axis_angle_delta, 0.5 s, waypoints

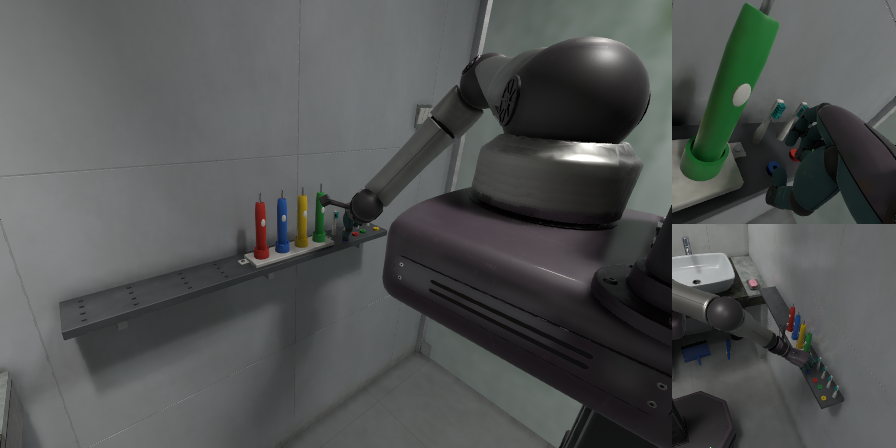R 604 -269 36, 37 -14 -92, 63 -68 36, 16, tips 17 25 107, 17 69 107, 6 43 74, -10 40 66, -21 39 60. Base. Camera -24 394 415, 66 -66 -37, -69 -72 6

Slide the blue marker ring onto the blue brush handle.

position: 0.5 -1.0 -0.9; rotation: 0.74 0.29 -0.61 25.0; gripper: 1.6; thumb: 0.0 0.0 0.0; index: 0.0 0.0 0.0; middle: 0.0 0.0 0.0; ring: 0.0 0.0 0.1; little: 0.0 0.0 0.0
base: 0.0 0.0 0.0
